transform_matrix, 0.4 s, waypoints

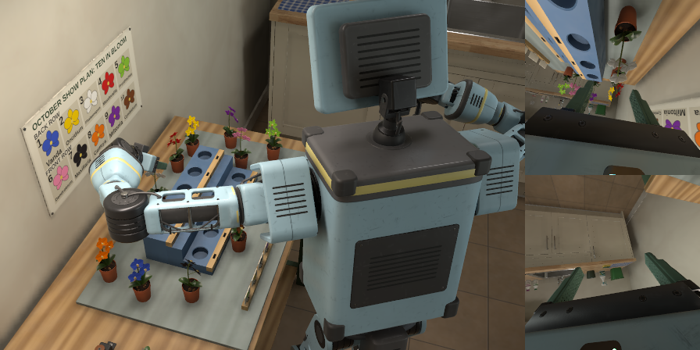R 490 -289 1141, 76 -5 -64, 7 100 0, 110. L 467 517 1030, 58 -43 -69, 59 80 0, 65. Base. Camera -848 514 2124, 72 -19 -66, -23 -97 2
right matrix: -0.642 0.073 0.763 0.490 0.049 0.997 -0.055 -0.289 -0.765 0.002 -0.644 1.141; gripper: 0.110
left matrix: -0.555 0.594 0.581 0.467 0.413 0.804 -0.428 0.517 -0.722 0.002 -0.692 1.030; gripper: 0.065
base: 0.000 0.000 0.000

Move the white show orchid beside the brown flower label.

right matrix: -0.642 0.074 0.763 0.490 0.049 0.997 -0.055 -0.289 -0.765 0.002 -0.644 1.141
left matrix: -0.334 0.855 0.397 0.449 0.549 0.519 -0.655 0.559 -0.766 -0.001 -0.643 0.912
